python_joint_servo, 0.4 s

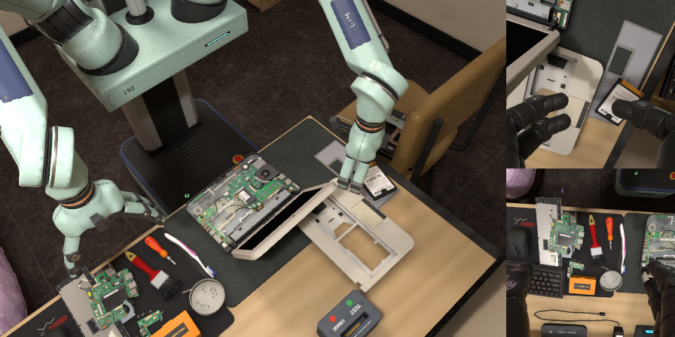R joints 12 32 -3 83 -40 72 -115, 624 -428 235, 0 0 -100, 0 100 0, 152, tips 0 -92 177, 15 90 178, -15 90 178. L joints -4 72 16 43 -61 86 -69, 779 103 110, -1 -2 -100, -40 92 -2, 54, tips 0 39 164, 15 -38 165, -15 -38 165. Torso joints 514. Camera 1094 -398 958, -48 31 -82, 64 77 -8
right.servo_j([0.206, 0.556, -0.059, 1.453, -0.701, 1.257, -2.013])
right.gripper.move(0.152)
right.move_thumb(0.000, -0.092, 0.177)
right.move_index(0.015, 0.090, 0.178)
right.move_middle(-0.015, 0.090, 0.178)
left.servo_j([-0.062, 1.258, 0.283, 0.759, -1.065, 1.507, -1.204])
left.gripper.move(0.054)
left.move_thumb(0.000, 0.039, 0.164)
left.move_index(0.015, -0.038, 0.165)
left.move_middle(-0.015, -0.038, 0.165)
torso.move(0.514)

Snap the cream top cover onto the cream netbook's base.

right.servo_j([0.207, 0.556, -0.059, 1.453, -0.700, 1.258, -2.014])
left.servo_j([-0.085, 1.371, 0.287, 0.599, -1.089, 1.561, -1.546])
left.gripper.move(0.055)
